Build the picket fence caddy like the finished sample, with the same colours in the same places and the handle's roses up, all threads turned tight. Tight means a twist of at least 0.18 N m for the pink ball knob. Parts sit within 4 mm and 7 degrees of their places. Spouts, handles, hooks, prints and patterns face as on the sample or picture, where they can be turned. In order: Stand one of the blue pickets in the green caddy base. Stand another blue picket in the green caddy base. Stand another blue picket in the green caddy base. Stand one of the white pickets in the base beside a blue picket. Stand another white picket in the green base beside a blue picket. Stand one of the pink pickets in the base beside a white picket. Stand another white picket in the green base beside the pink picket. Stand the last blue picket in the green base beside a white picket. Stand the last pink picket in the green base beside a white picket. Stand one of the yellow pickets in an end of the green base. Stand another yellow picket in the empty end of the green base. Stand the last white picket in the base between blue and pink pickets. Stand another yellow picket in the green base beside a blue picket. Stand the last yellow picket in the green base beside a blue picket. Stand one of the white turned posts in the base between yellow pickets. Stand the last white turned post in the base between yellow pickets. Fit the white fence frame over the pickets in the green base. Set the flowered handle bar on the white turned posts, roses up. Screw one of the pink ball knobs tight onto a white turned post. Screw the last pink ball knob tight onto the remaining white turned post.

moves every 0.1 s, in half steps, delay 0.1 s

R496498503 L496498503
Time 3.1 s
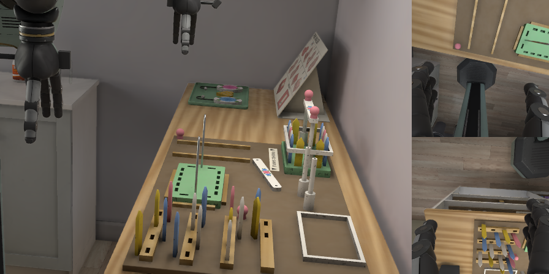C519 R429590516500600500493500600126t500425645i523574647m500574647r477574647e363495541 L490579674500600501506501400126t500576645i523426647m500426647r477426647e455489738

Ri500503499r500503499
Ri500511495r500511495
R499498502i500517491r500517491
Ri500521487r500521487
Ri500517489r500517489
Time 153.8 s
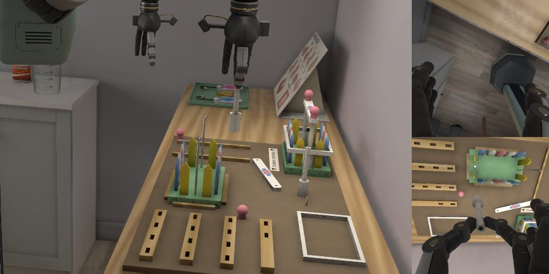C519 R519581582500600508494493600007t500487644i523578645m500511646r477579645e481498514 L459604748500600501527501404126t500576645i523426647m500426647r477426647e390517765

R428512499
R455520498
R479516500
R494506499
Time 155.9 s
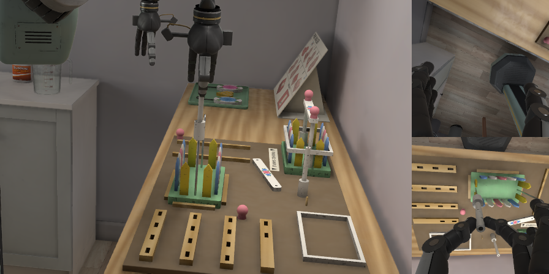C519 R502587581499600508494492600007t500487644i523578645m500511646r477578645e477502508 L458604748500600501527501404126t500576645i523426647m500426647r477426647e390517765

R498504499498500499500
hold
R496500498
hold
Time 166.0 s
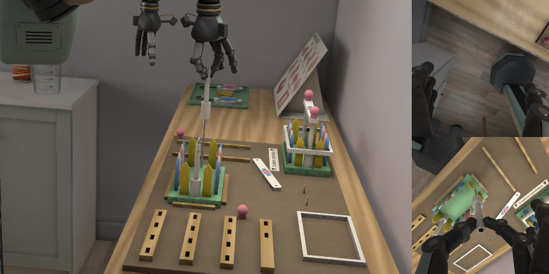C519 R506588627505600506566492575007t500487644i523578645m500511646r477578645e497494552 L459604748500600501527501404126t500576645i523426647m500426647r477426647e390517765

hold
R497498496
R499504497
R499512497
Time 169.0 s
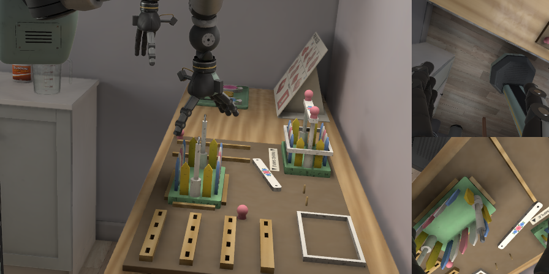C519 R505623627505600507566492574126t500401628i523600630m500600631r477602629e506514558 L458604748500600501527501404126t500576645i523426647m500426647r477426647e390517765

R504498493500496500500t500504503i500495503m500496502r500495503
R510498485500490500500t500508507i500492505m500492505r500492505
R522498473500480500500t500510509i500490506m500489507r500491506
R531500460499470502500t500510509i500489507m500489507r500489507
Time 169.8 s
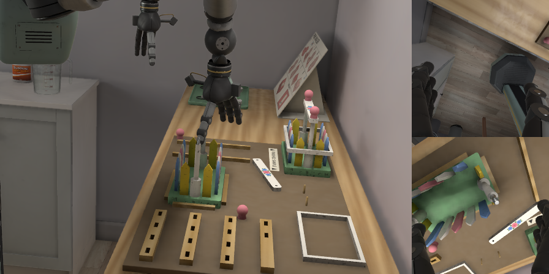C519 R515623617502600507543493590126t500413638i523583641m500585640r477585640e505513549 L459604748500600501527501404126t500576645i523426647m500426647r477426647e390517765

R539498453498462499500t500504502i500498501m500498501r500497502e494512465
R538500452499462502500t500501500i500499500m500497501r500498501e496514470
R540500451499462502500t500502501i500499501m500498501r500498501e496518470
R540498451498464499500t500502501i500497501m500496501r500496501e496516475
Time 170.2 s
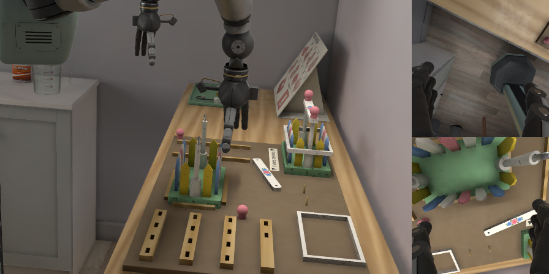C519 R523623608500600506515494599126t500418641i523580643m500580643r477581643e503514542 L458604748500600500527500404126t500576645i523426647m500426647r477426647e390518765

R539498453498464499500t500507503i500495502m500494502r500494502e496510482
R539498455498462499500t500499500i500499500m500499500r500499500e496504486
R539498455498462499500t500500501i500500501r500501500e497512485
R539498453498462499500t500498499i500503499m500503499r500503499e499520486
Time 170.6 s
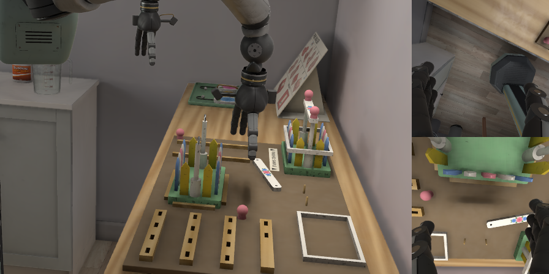C519 R533623598499600505487495599126t500422643i523576645m500576645r477576645e502516536 L459604748500600501527501404126t500576645i523426647m500426647r477426647e390517765

R538498452498462499500e500520488
R538500452498462499500e499510493
R539500455498462499500e502504501
R539498453496462498500e503504504
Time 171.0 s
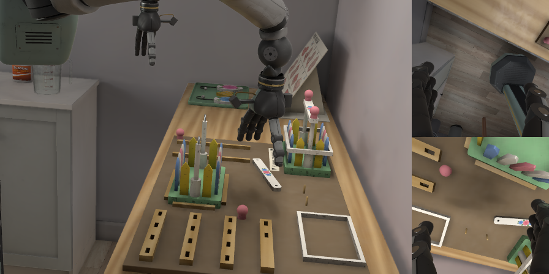C519 R542623588498600504460496592126t500420642i523579644m500578644r477579644e501519533 L459604748500600501527501404126t500576645i523426647m500426647r477426647e390518765

R537498454498462499500e503514499
R537498454498464499500
R539498453499462497500
R540498456499462497500
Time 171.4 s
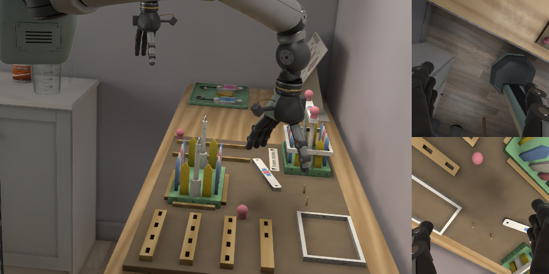C519 R550623578497600502436497577126t500420642i523579644m500579644r477579644e501521532 L459604748500600501527501404126t500576645i523426647m500426647r477426647e390517765

R539498455498462499500e506510510
R539498455498462499500e506512510
R539500453499462497500e508512514
R539502453499462497500e508514514
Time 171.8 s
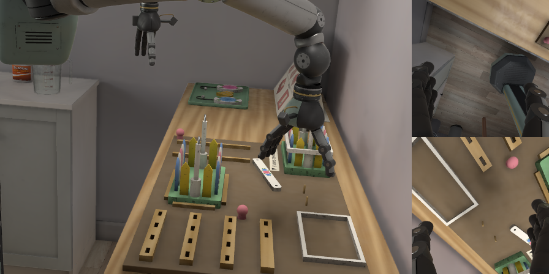C519 R560623569498600501417498555126t500420642i523579644m500579644r477579644e502522533 L458604748500600501527501404126t500576645i523426647m500426647r477426647e390518765

R537524454498462499500e513534518
R536554456498464499500e517554523
R535578458499464497500e518566530
R535588458499466497500e516576541
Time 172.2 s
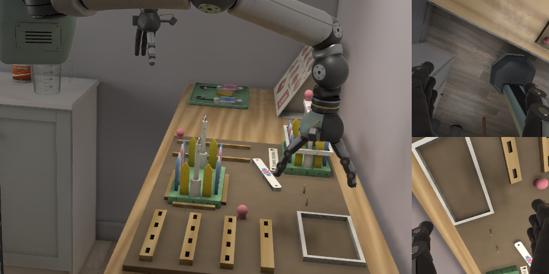C519 R568629559499600500405499530126t500420642i523579644m500579644r477579644e504528536 L458604748500600501527501404126t500576645i523426647m500426647r477426647e390518765

R529574468499472497500e510572544
R520552477499480497500e508556539
R509522489499490497500
hold
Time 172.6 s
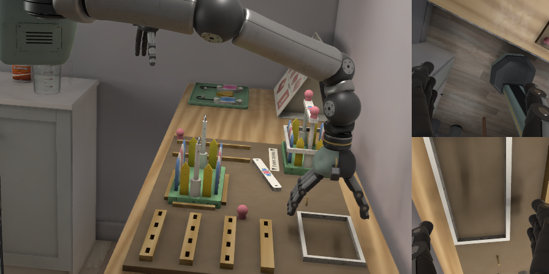C519 R575645552500600500400500510126t500420642i523579644m500579644r477579644e507542544 L459604748500600501527501404126t500576645i523426647m500426647r477426647e389518765

hold
R498498499
hold
hold
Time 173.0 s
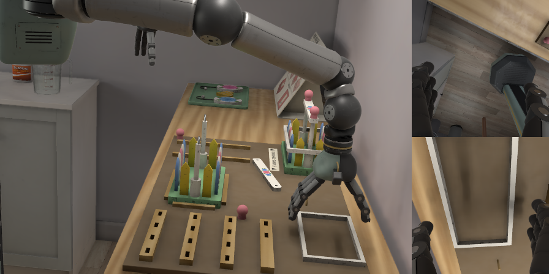C519 R576646552500600499400500508126t500420642i523579644m500579644r477579644e507543545 L458604748500600501527501404126t500576645i523426647m500426647r477426647e389518765

R496500498
R495504497
R494506494502500501500
R496506495
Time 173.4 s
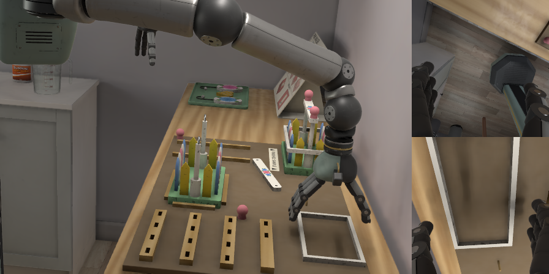C519 R576646551500600499400500508126t500420642i523579644m500579644r477579644e507543545 L459604748500600501527501404126t500576645i523426647m500426647r477426647e390518765

R495506497
R495506497
R495506497
R496508498
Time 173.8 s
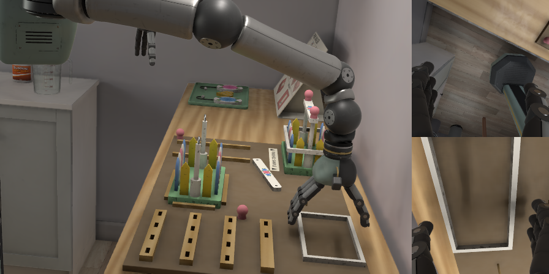C519 R575648551500600500400500508126t500420642i523579644m500579644r477579644e507545545 L459604748500600501527501404126t500576645i523426647m500426647r477426647e389518765

R496510498
R496510500
R497508501
R498508499
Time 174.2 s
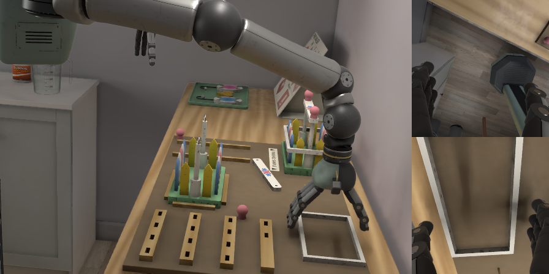C519 R575650551500600500400500508126t500420642i523579644m500579644r477579644e507546546 L459604748500600501527501404126t500576645i523426647m500426647r477426647e389518765

R496508498
R496510498
R496510500
R496510500
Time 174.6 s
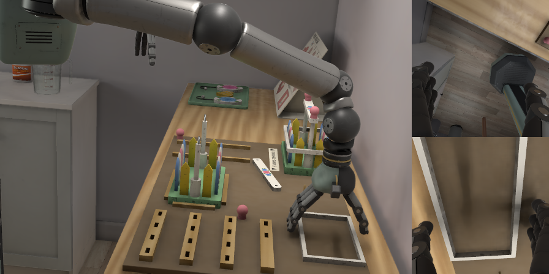C519 R575653551500600500400500508126t500420642i523579644m500579644r477579644e507548547 L459604748500600501527501404126t500576645i523426647m500426647r477426647e390518765

R496508498
R496508498
R496508500
R496510500
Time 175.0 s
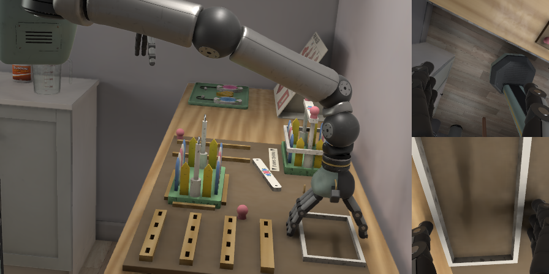C519 R575655550500600500400500508126t500420642i523579644m500579644r477579644e507550548 L459604748500600501527501404126t500576645i523426647m500426647r477426647e390518765

R496498498
hold
R498498499i500499500
hold
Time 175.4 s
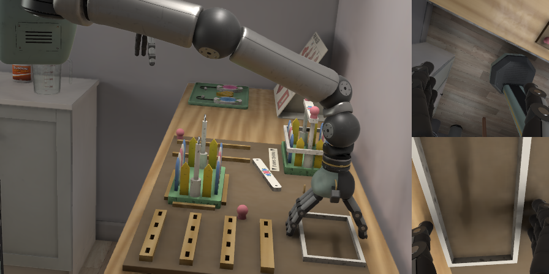C519 R575655551499600500400499508126t500420642i523580644m500579643r477579643e507550549 L459604748500600501527501404126t500576645i523426647m500426647r477426647e390518765

hold
hold
R498496499t500501501i500499501m500499501r500498501
R497494501t500503502i500497502m500497502r500496502
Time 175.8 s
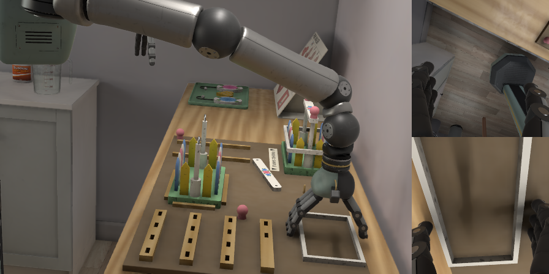C519 R575655551500600500400499508126t500419642i523579643m500579643r477579643e507550549 L458604748500600501527501404126t500576645i523426647m500426647r477426647e390518765

R496494500t500504502m500496502
Rt500504502i500496502m500495502r500496502
Rt500503502i500496502m500496502r500497502
Ri500496501r500497501
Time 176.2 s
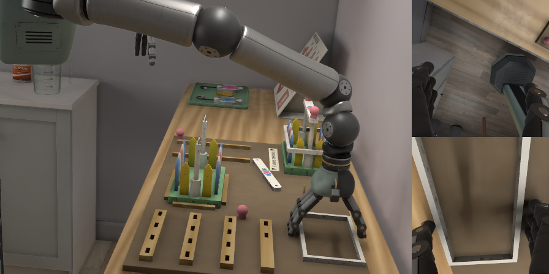C519 R575654551500600500400500508126t500423644i523576646m500575646r477575645e507549548 L459604748500600501527501404126t500576645i523426647m500426647r477426647e390518765

Rt500503501i500496501m500495501r500497501
Rt500504500i500494500m500494500r500495500
Rt500504500i500495500m500495500r500494500
Rt500503500i500495500m500495500r500495500
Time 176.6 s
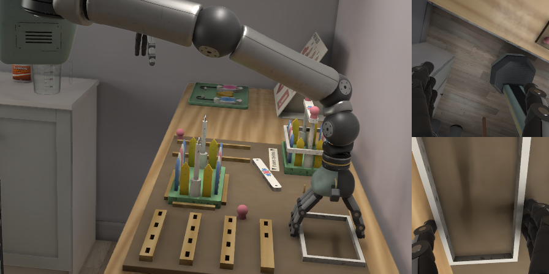C519 R575654551500600500400500508126t500426645i523570647m500569647r477571646e507549548 L459604748500600501527501404126t500576645i523426647m500426647r477426647e390518765

Rt500505500i500495500m500495500r500494500
Rt500500501i500494500m500495500r500494500
Rt500502501i500499501m500499501r500499501
Rt500510503i500497501m500497501r500497501
Rt500519505i500494502m500494502r500494502
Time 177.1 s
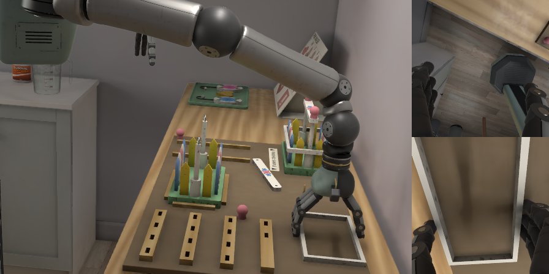C519 R575654551500600500400500508123t500426644i523566646m500566646r477567646e507549548 L458604748500600501527501404126t500576645i523426647m500426647r477426647e390518765

R496496498t500522505i500490502m500490502r500490502
R496492498
R496480498i500488502m500488502r500488502
R496464500t500520504
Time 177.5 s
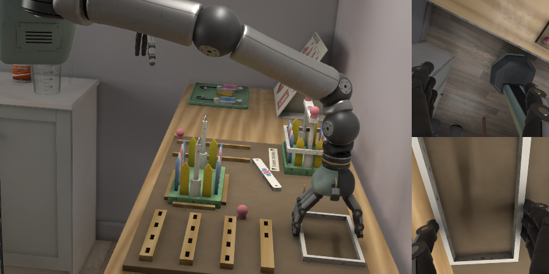C519 R575654551500600500400500508120t500429645i523566647m500566647r477567646e507549547 L459604748500600501527501404126t500576645i523426647m500426647r477426647e390518765

R496436500
R492410502
R476400514
R459408530
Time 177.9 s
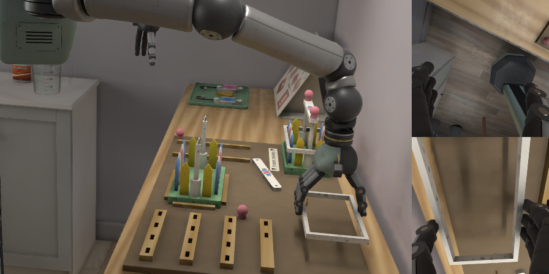C519 R575639551500600500400500508119t500429645i523565647m500566647r477566646e506540541 L459604748500600501527501404126t500576645i523426647m500426647r477426647e389518765

R448414540
R441420545
R439422549e482452474
R438424550e484444484
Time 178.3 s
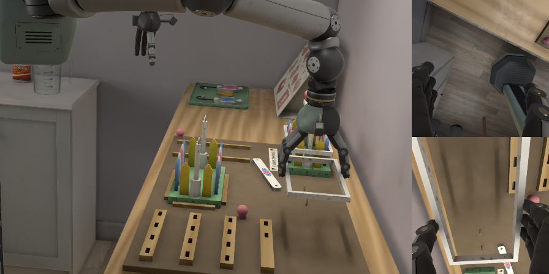C519 R563620560501600500400501508119t500429645i523565647m500566647r477566646e501527529 L458604748500600501527501404126t500576645i523426647m500426647r477426647e389518765

R433438555e485452490
R426454560e487456495
R421474564e491470500
R420490566e498486504
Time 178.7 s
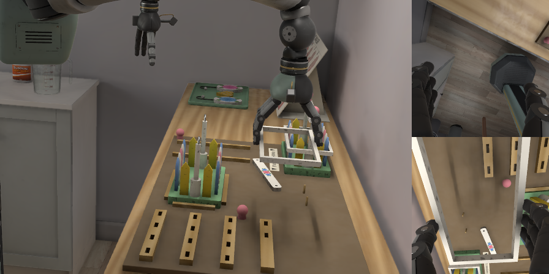C519 R549608572501600500400501508119t500429645i523565647m500566647r477566646e497517525 L458604748500600501527501404126t500576645i523426647m500426647r477426647e390517765

R418498567e502492508
R418500567e505478521
R419500567e507480524
R419498567502498501500e511488529
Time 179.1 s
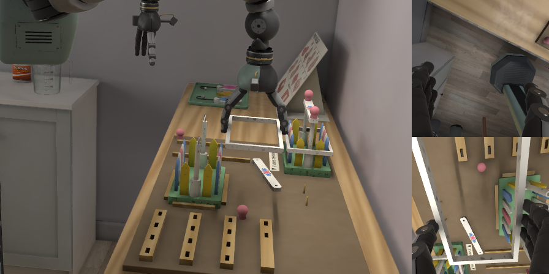C519 R531608587500600500400500508119t500429645i523565647m500566647r477566646e496512526 L459604748500600501527501404126t500576645i523426647m500426647r477426647e390517765

R419498565
R418498567
R419500565
R424500563
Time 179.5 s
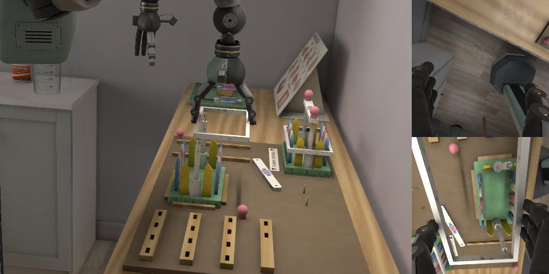C519 R514608601500600500400500508119t500429645i523565647m500566647r477566646e499510533 L458604748500600501527501404126t500576645i523426647m500426647r477426647e390517765

R444508544
R466514525
R485510510e505500516
R496502500
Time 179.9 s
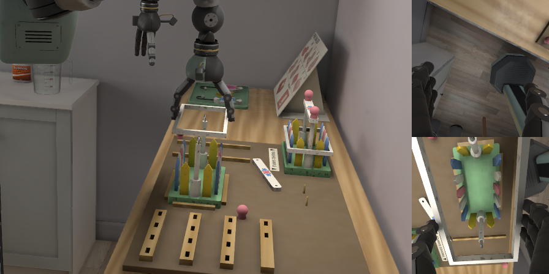C519 R503610610500600500400500508119t500429645i523565647m500566647r477566646e502511541 L458604748500600500527501404126t500576645i523426647m500426647r477426647e390517765

hold
hold
hold
R500502496
R501506494498502499500
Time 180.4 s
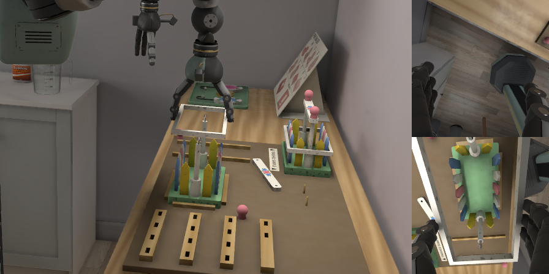C519 R503610610500600500400500508119t500429645i523565647m500566647r477566646e502510542 L458604748500600501527501404126t500576645i523426647m500426647r477426647e390517765

R501508494
R500508496
R499508497
R499510497
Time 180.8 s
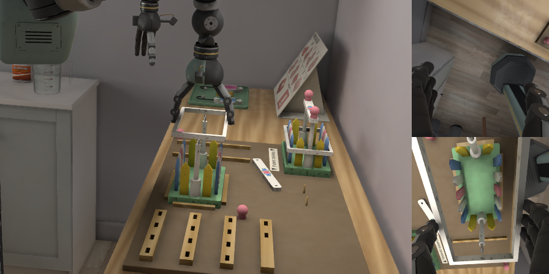C519 R504612609500600499400500509119t500429645i523565647m500566647r477566646e502511542 L459604748500600501527501404126t500576645i523426647m500426647r477426647e390517765

R499510497
R497510496
R496508498
R498508499
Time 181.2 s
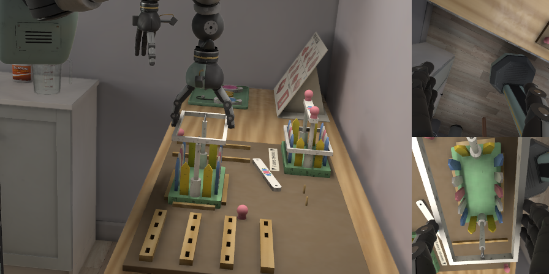C519 R504615609500600499400500509119t500429645i523565647m500566647r477566646e503513543 L458604748500600501527501404126t500576645i523426647m500426647r477426647e390517765

R499508497
R499508497
R499510497
R497508496
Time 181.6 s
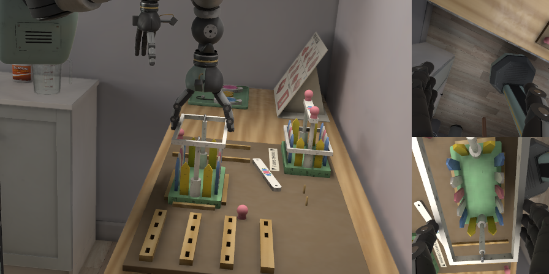C519 R504617609500600499400500509119t500429645i523565647m500566647r477566646e503514543 L458604748500600501527501404126t500576645i523426647m500426647r477426647e390517765

R497504496
hold
hold
hold
R498506499
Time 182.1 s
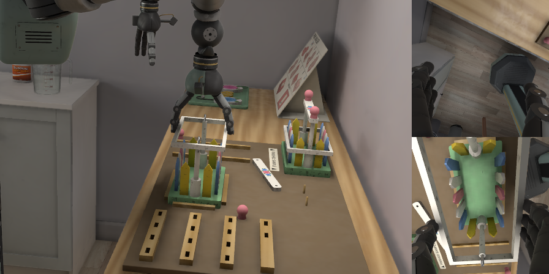C519 R504618609500600499400500509119t500429645i523565647m500566647r477566646e504515543 L458604748500600501527501404126t500576645i523426647m500426647r477426647e390517765

R498516499
R499526497
R499534497
R499536497
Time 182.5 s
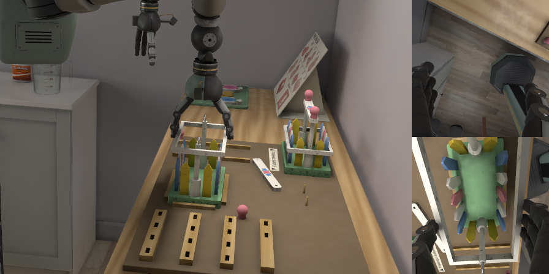C519 R504622609500600499400500509119t500429645i523565647m500566647r477566646e504517544 L458604748500600501527501404126t500576645i523426647m500426647r477426647e390517765

R497536496
R497536496
R498536499e507518513
R498534499
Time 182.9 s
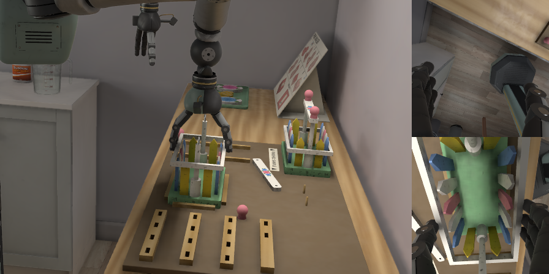C519 R504631609500600499400500509119t500429645i523565647m500566647r477566646e506523545 L458604748500600501527501404126t500576645i523426647m500426647r477426647e390517765

R497534496
R499530497
R499520497
R497508496
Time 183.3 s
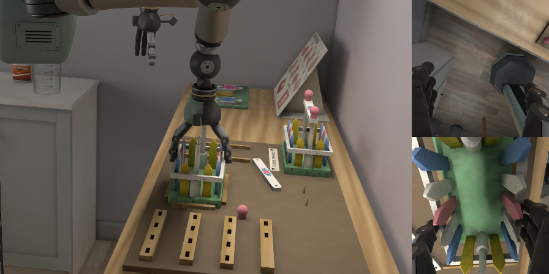C519 R504638609500600499400500509119t500429645i523565647m500566647r477566646e507527547 L458604748500600501527501404126t500576645i523426647m500426647r477426647e390517765

hold
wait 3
R499500497t500510502i500495501m500495501r500495501
R499500497498500499500t500501500i500500501m500500501r500500501
Rt500499500i500501500m500501500r500501500
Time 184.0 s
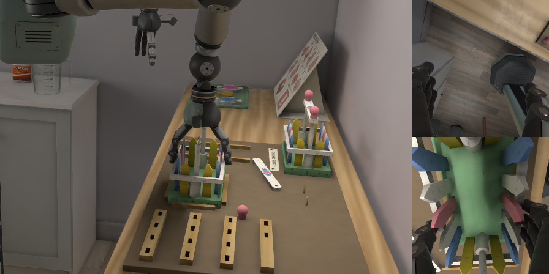C519 R504638609500600499400500509120t500428645i523566646m500566646r477566646e507527547 L458604748500600501527501404126t500576645i523426647m500426647r477426647e390517765

hold
Rt500499501i500501500m500501500r500501500
R499496497
R499484497t500496500i500505500m500505500r500505500
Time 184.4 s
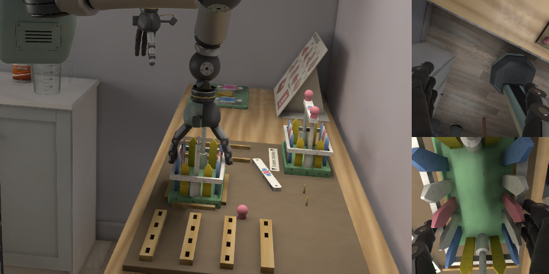C519 R504638609500600499400500509124t500426645i523567647m500568646r477568646e507527548 L458604748500600501527501404126t500576645i523426647m500426647r477426647e390517765

R499464497t500494498i500509499m500509499r500509499
R498432499t500493496i500510497m500510497r500510497
R498404499t500496498e485440485
R498392499e481432480
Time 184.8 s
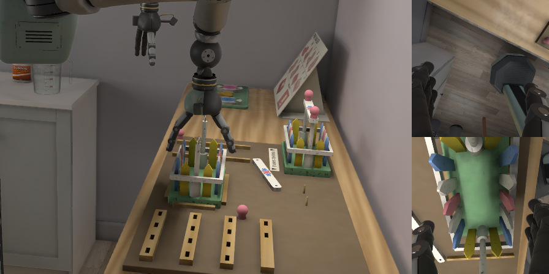C519 R504628609500600499400501509126t500420643i523577645m500577645r477577645e506523546 L459604748500600501527501404126t500576645i523426647m500426647r477426647e390517765

R496394498e479438484
R496422498t500501500e484456487
R498450499t500501500e489472494
R501478498
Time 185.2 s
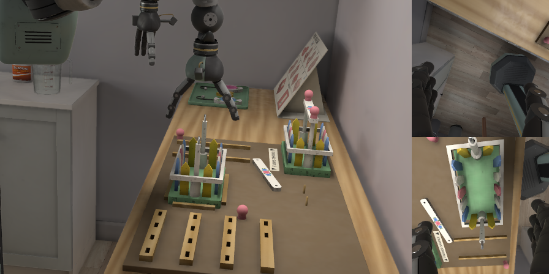C519 R504609609501600499400501509126t500419642i523579644m500579644r477579643e502510542 L458604748500600500527501404126t500576645i523426647m500426647r477426647e390517765

hold
R498498499
R496498498502500501500
hold
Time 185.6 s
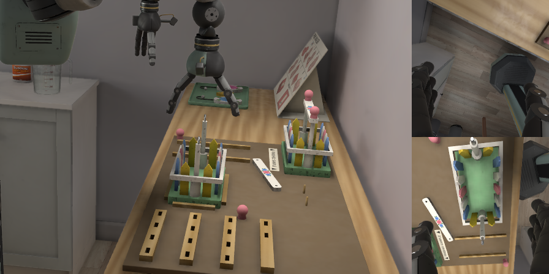C519 R504607609500600499400500509126t500420642i523579644m500579644r477579643e501508542 L459604748500600501527501404126t500576645i523426647m500426647r477426647e390518765

hold
R499500497
hold
R499500497
R500500496
hold
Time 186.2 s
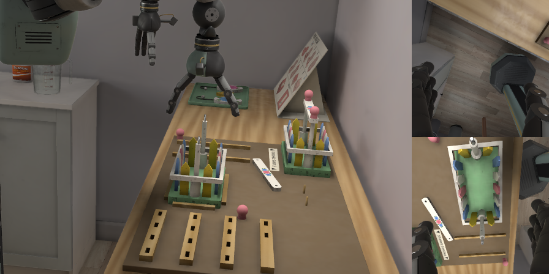C519 R504607609500600499400500509126t500420642i523579644m500579644r477579643e501509541 L459604748500600501527501404126t500576645i523426647m500426647r477426647e390518765

R499500497
hold
hold
B500503498
B500512491
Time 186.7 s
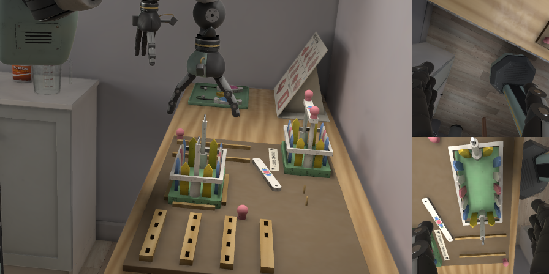C519 R504607609500600499400500509126t500420642i523579644m500579644r477579643e501509541 L458604748500600501527501404126t500576645i523426647m500426647r477426647e390518765

B499526481
B499539471
B500548465
B500555460
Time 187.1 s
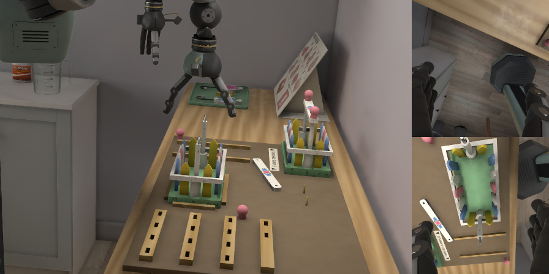C519 R501607611500600500401500514126t500420642i523579644m500579644r477579643e494509545 L463604752500600501522501402126t500576645i523426647m500426647r477426647e394518774

B500558458
B500557458
B501552461
B500546465
